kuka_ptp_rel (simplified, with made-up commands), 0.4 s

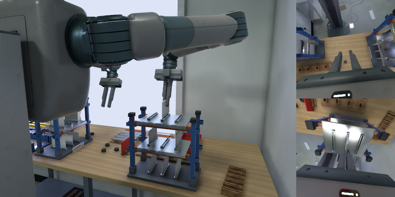R joints 103 44 -108 103 -67 90 56, 519 -253 1161, -34 0 -94, -1 -100 0, 4. L joints 93 22 -105 72 -65 95 48, 617 139 1109, -43 0 -90, -1 100 1, 30. Torso joints 888. Base. Camera -373 -507 1342, 92 35 -17, 36 -93 0

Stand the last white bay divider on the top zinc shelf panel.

R: PTP_REL {A1 -0.61, A2 -0.11, A3 -0.54, A4 -0.14, A5 -0.59, A6 -0.82, A7 -0.24}
R: GRIP(0.2)
